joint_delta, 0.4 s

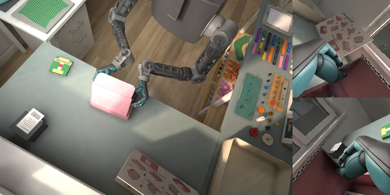R joints 9 25 -45 118 -47 -68 150, 550 -106 925, 87 44 -24, 46 -89 1, 2, tips 16 40 123, 21 59 126, 4 56 125, -13 61 120. L joints 3 8 -46 114 -67 -82 149, 514 91 927, 96 -16 -24, -16 -99 -1, 0, tips 17 -39 122, 20 -54 125, 4 -54 125, -12 -59 120. Torso joints 398. Base. Camera 768 240 1814, -35 -12 -93, -61 78 13

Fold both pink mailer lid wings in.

R455529480482418547610498t500518492i499481492m500493496r500500500 L464531474474446520602500t501484493i500514495m501509496r500500500 B500500500
